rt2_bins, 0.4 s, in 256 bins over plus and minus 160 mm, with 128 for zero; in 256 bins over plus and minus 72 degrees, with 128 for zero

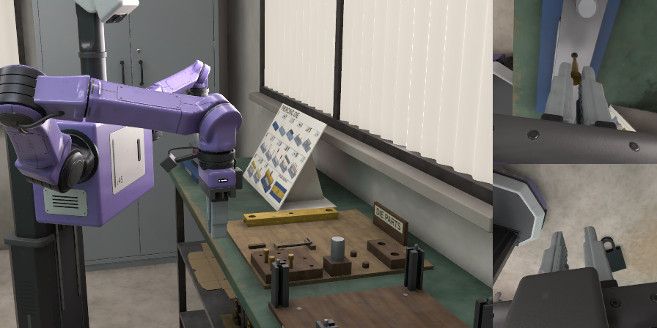R 450 -330 988, 0 0 -100, 50 -87 0, 22. L 54 822 940, 0 0 -100, 85 52 0, 11. Base. Camera 767 -1416 1404, -23 94 -25, 97 23 0

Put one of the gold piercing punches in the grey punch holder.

0 128 128 128 128 128 128 196 128 128 120 128 128 128 255 128 128 128
